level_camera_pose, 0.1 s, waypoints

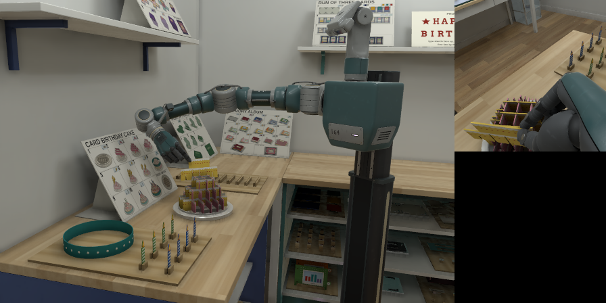R -136 321 1398, 67 72 18, 25 2 -97, 0, tips 15 37 125, 17 50 125, 6 44 69, -10 41 61, -22 40 55. Base. Camera 504, 0 20 98, 100 -2 0
R466580600567572518525502403000t500500500i500500500m500500500r500500500l500500500 B500500500

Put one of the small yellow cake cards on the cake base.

R466584598564573524527507404000t501506498i501496499m500500501r500499501
